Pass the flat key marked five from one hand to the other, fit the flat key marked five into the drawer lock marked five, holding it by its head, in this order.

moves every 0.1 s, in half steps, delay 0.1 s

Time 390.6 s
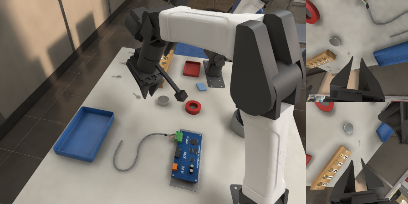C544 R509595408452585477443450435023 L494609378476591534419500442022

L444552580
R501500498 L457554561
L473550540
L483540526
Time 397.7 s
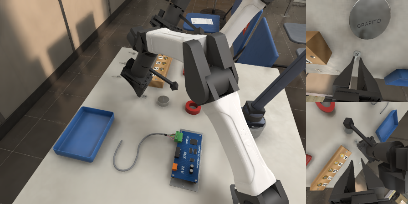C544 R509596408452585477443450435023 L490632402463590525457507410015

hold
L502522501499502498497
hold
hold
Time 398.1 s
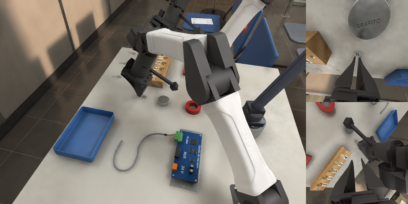C544 R509596408452585477443450435023 L490633402463590524457507410010

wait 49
L501520502
hold
L501518502
hold
hold
hold
hold
hold
L502516501
hold
L503516503
hold
L502514501
L502514501499500498497
hold
hold
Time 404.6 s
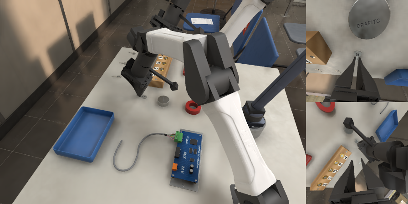C544 R509596408452585477443450435023 L490632402463590524457507410006

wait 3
L502510499
L504504499499500498500
L506490500499498496500
L507474498503494490500
L509460496508484479500
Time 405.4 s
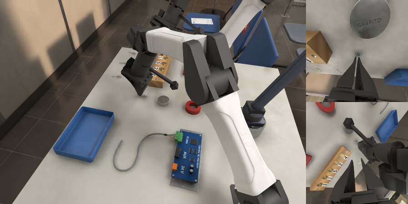C544 R509596408452585477443450435023 L490630402464590524458508409005

L512454495511472466500
L514456493514460454500
L519462493515452444500
L522468489514446438500
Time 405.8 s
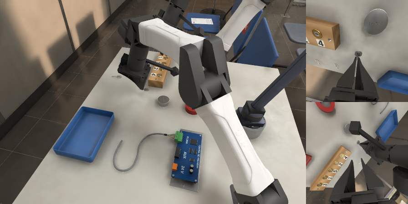C544 R509596408452585477443450435023 L492621401482594528483525405005

L522470489511444435500
L522472487509442436500
L522472489507442436500
L522474489505442435500
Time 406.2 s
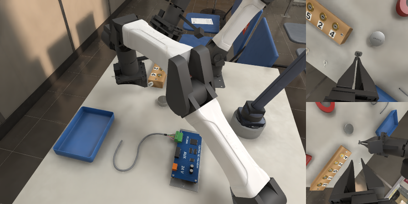C544 R509596408452585477443450435023 L496617399510594533530529409005

R497498497 L518470494504444437500
R490498491499498498500 L518474494501448440500
R481500485 L516480496499452442500
R478502482497498497500 L511484497500460454500
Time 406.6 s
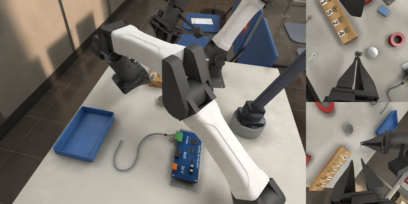C544 R508596407453585476443450434023 L499612398533585541566511426005

R480502482497498497500 L506490500500472467500
R485502488 L502492501501484482500
R491500494
hold
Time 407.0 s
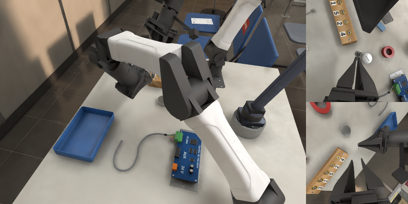C544 R505596405455586475443451434023 L500612398540580545576499435005

hold
R490510489497500503497
R484526481495500505500
R477544471492498506500
R474554464490498506500
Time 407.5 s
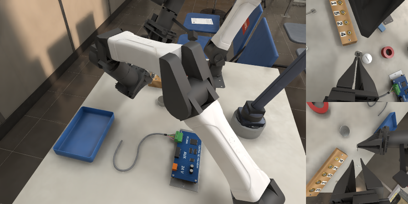C544 R503599403454584473444449435020 L500612398540580545576499435005

R479546470493498504500
R487532480
R494516490498500501500
R497508495
